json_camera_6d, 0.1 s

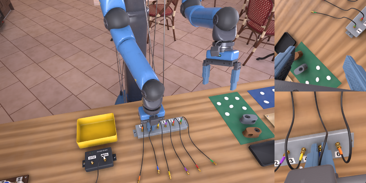R 56 153 764, 1 70 71, -98 16 -15, 8. L 305 -30 665, 6 94 35, -65 -23 72, 94. Camera 688, -1 -70 -71
{"right": {"position": [0.056, 0.153, 0.764], "rotation": [0.220, 0.695, -0.685, -0.975, 0.165, -0.146], "gripper": 0.008}, "left": {"position": [0.305, -0.030, 0.665], "rotation": [-0.757, 0.267, -0.596, -0.651, -0.229, 0.724], "gripper": 0.094}}

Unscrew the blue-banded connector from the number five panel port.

{"right": {"position": [0.056, 0.152, 0.763], "rotation": [0.646, 0.541, -0.538, -0.763, 0.467, -0.447], "gripper": 0.005}, "left": {"position": [0.305, -0.030, 0.665], "rotation": [-0.757, 0.267, -0.597, -0.651, -0.229, 0.724], "gripper": 0.094}}
